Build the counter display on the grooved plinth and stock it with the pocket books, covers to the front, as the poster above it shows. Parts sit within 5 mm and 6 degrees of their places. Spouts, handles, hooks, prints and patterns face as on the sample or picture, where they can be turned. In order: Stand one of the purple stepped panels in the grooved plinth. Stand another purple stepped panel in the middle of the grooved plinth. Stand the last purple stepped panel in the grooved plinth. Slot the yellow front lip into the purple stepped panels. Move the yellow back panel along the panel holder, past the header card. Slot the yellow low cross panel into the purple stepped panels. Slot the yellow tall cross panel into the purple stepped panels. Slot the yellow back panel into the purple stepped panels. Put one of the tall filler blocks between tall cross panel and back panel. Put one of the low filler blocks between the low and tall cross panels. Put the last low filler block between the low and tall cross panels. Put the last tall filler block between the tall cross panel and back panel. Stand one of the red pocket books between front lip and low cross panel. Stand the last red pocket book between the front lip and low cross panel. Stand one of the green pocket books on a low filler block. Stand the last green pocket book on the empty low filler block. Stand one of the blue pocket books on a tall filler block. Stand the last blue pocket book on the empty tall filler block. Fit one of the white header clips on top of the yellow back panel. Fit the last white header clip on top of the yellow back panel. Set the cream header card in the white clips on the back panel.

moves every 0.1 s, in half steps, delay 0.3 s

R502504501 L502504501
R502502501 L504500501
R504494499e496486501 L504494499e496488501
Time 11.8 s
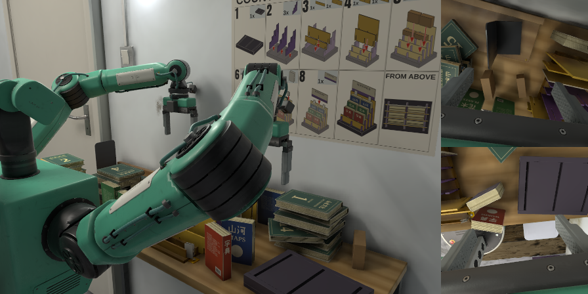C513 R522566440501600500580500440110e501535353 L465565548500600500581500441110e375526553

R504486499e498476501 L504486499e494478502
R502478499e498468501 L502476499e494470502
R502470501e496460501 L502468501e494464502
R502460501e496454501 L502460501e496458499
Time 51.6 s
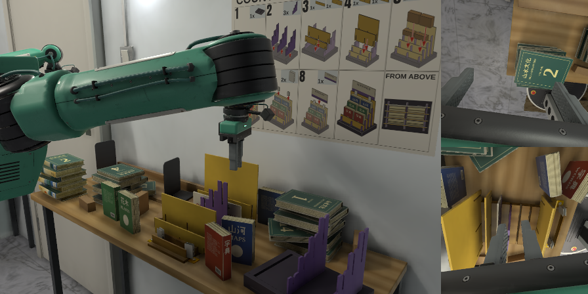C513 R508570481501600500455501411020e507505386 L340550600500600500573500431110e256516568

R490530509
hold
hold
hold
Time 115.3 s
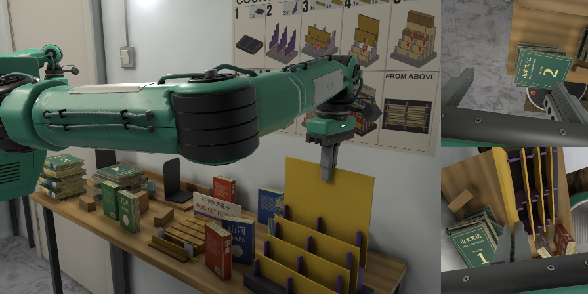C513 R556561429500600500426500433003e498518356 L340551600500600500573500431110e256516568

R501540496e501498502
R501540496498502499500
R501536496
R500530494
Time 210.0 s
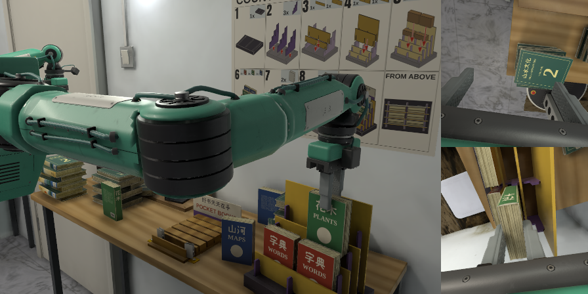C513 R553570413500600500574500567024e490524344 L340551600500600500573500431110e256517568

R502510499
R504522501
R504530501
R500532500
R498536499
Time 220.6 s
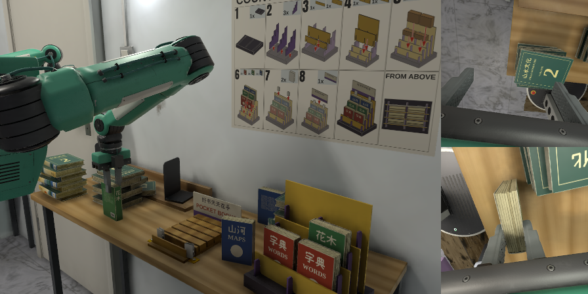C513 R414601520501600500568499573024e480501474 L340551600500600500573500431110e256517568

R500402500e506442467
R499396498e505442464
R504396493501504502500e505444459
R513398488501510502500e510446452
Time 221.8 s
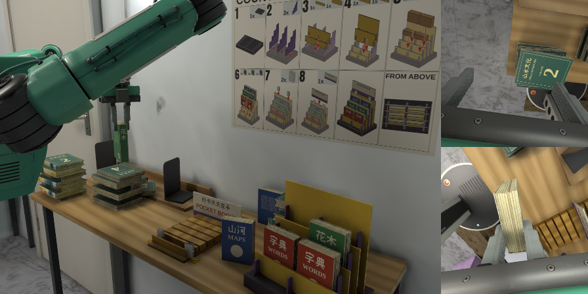C513 R428550510500600500590500544024e489473442 L340551600500600500573500431110e256517568

R584502436498564501500e519506395
R586502435499564498500e515512396
R585502438499564498500e512516399
R585502438498564501500e507520403
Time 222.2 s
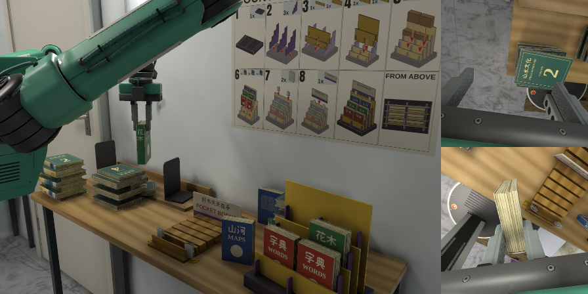C513 R449548494500600500599500489024e496473413 L340551600500600500573500431110e256517568

R586502437498566501500e501524406
R586502437498566499500e506544409
R586502437498564499500e509562412
R586502437498564499500e508572417
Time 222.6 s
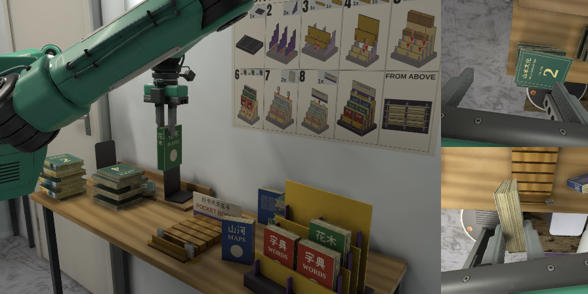C513 R466548482499600500585500448024e498476396 L340551600500600500573500431110e256517568

R586502437498564499500
R588502436498564499500
R587502439499564498500
R588502436499566498500e489552443
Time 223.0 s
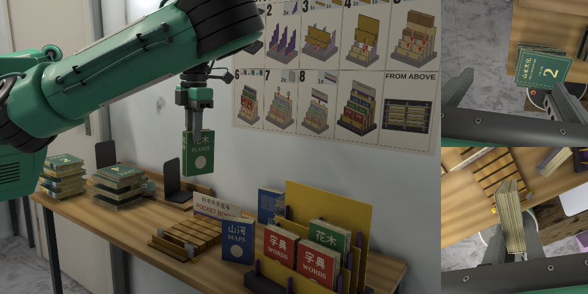C513 R485548468499600500549500413024e500489376 L340551600500600500573500431110e256517568

R588502436498566501500
R588502436498564501500
R586500437498564499500
R586500437498566499500
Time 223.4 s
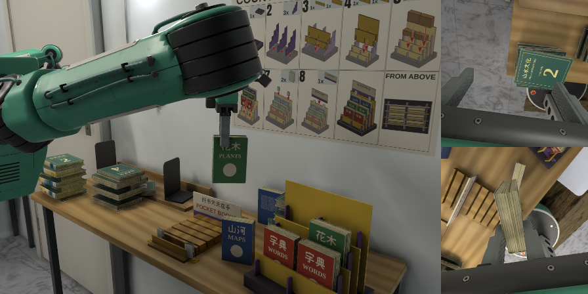C513 R504548455499600500501500400024e497500361 L340551600500600500573500431110e256517568

R585502439499564498500
R580508443497558497500
R559526459498542499500
R533540476499524498500
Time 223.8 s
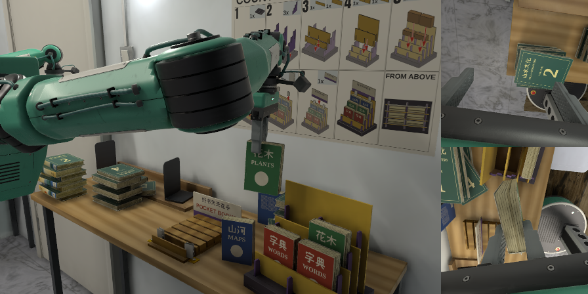C513 R526549439498600501447500415024e494510352 L340551600500600500573500431110e256517568

R513528488499512498500
R503508495
hold
hold
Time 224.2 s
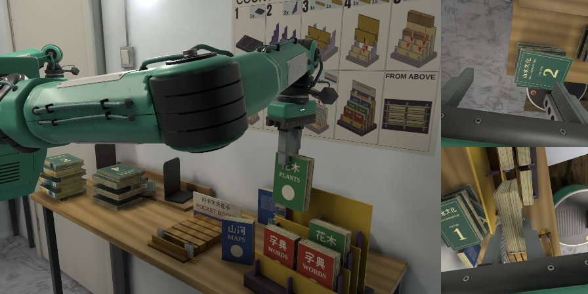C513 R536554432499600501427500432024e493513350 L340551600500600500573500431110e256517568

R499510498
R497522497499498498500
R496530495
R496532495499500498500
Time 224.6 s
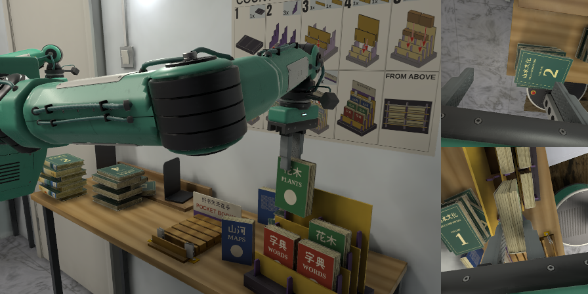C513 R537555431499600501425500433024e493513350 L340551600500600500573500431110e256517568

R496534495
R499532496499500498500
R499530498
R498526499
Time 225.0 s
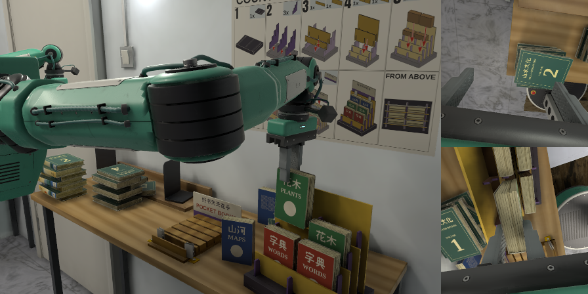C513 R537563431500600500426501433024e492516348 L340551600500600500573500431110e256517568

R498520499
R498520499
R501520498
hold
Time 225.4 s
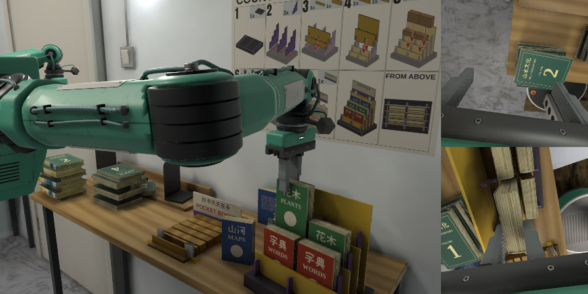C513 R537567431502600499426501433024e492517348 L340551600500600500573500431110e256517568

hold
hold
R499506498
R499500498
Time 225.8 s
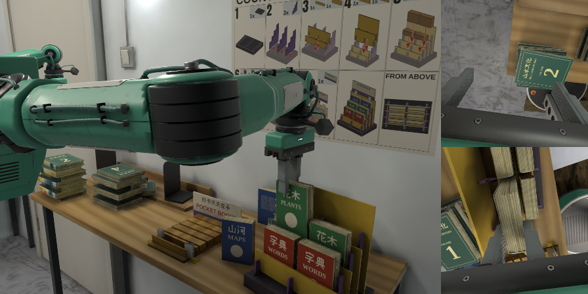C513 R537568431502600499426501433024e493516348 L340551600500600500573500431110e256517568

R499506498
R498514499
hold
R499514498501500502500
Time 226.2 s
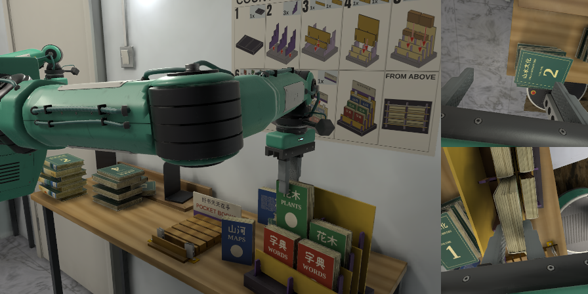C513 R537568431501600500426501433024e492517348 L340551600500600500573500431110e256517568

hold
hold
R499504498
R499498498
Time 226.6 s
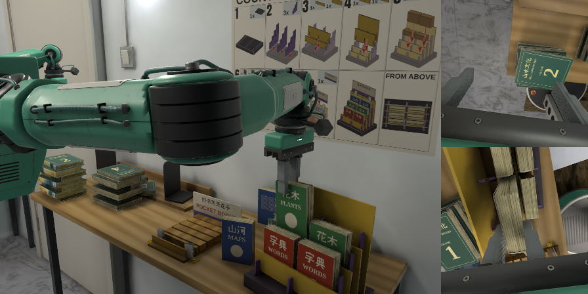C513 R536568431502600498426501433024e493517349 L340551600500600500573500431110e256517568

R499504498
R498512499
hold
R498512499
hold
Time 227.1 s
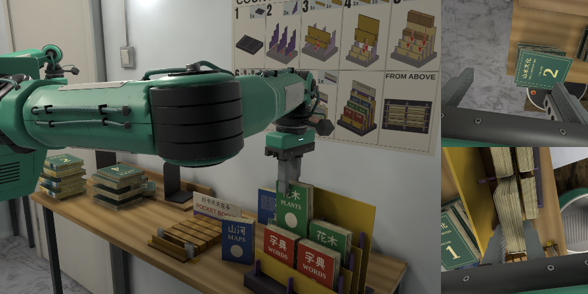C513 R536568431502600499426501433024e493517348 L340551600500600500573500431110e256517568

hold
R499504498
R499498498
R498504501
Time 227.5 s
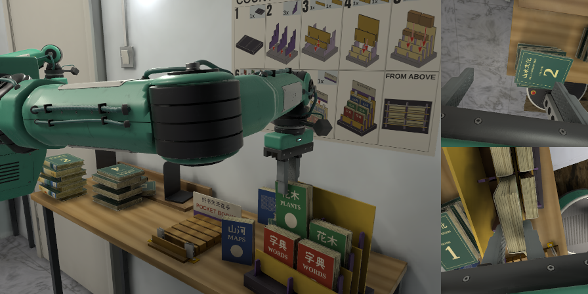C513 R536568431503600498426501433024e493517349 L340551600500600500573500431110e256517568

R496512501
hold
hold
R499510498
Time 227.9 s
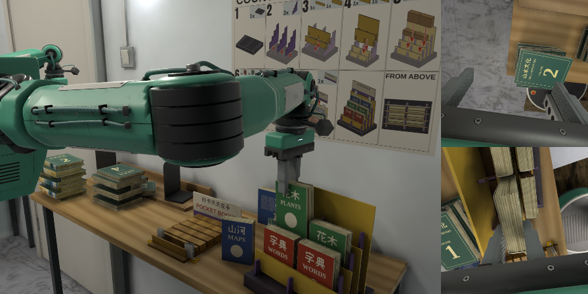C513 R536568431502600499426501433024e493517349 L340551600500600500573500431110e256517568

hold
R499508498503500503500
R501502498505500505500
R501494498506500507500
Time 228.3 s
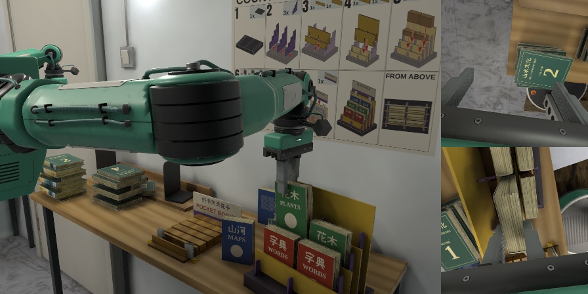C513 R536568432502600498426501433024e493517349 L340551600500600500573500431110e256517568

R503486497506500507500
R503480497505500505500
R503480497505500503500
R501484498505500503500
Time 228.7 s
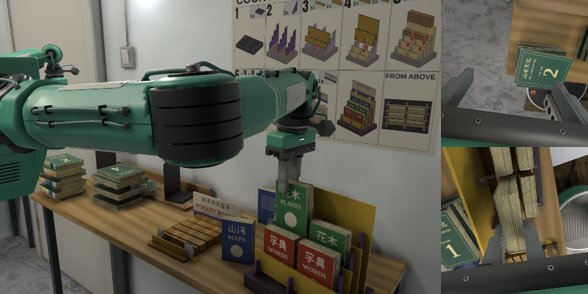C513 R536568431499600501426500433024e493517348 L340551600500600500573500431110e256517568

R501492498
hold
hold
R493508498
